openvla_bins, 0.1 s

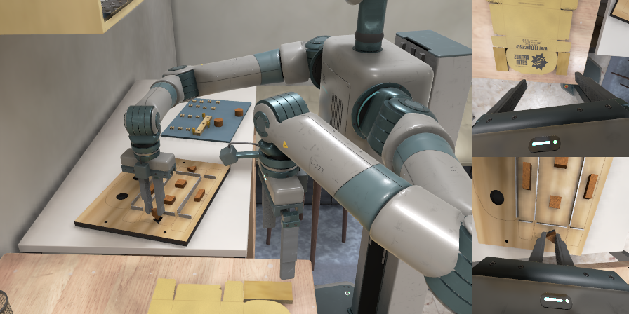R -215 137 1189, 2 87 50, 96 12 -26, 23. L 77 163 823, 3 86 50, -16 -49 86, 128. Base. Camera 761, -3 -87 -50

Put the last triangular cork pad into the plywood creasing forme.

128 129 128 128 128 128 0 128 128 128 128 128 128 255 128 128 128
